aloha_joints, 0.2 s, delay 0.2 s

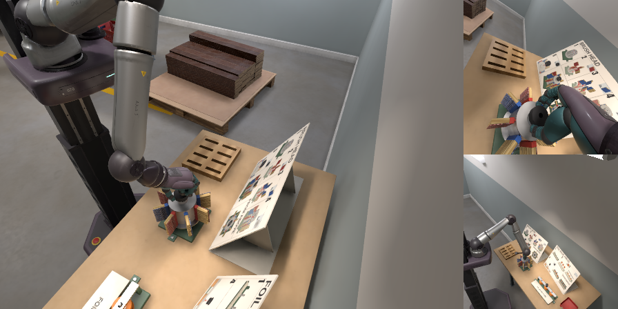R joints -18 72 -33 99 -83 -65 25, 487 49 994, 0 0 -100, 24 97 0, 36, tips 15 20 124, 24 71 126, 6 71 125, -9 41 57, -21 41 52. Torso joints 969. Base. Camera 895 -205 1625, -46 54 -71, 74 67 3
[-0.309, 1.253, -0.575, 1.720, -1.443, -1.132, 0.435, 0.37, 0.015, 0.020, 0.124, 0.024, 0.071, 0.126, 0.006, 0.071, 0.125, -0.009, 0.041, 0.057, -0.021, 0.041, 0.052, 0.969, 0.000, 0.000, 0.000]

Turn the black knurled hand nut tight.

[-0.414, 1.164, -0.450, 2.021, -0.577, -0.802, 0.586, 0.21, 0.018, 0.052, 0.114, 0.022, 0.055, 0.121, 0.006, 0.056, 0.119, -0.010, 0.042, 0.056, -0.021, 0.041, 0.051, 0.968, 0.000, 0.000, 0.000]
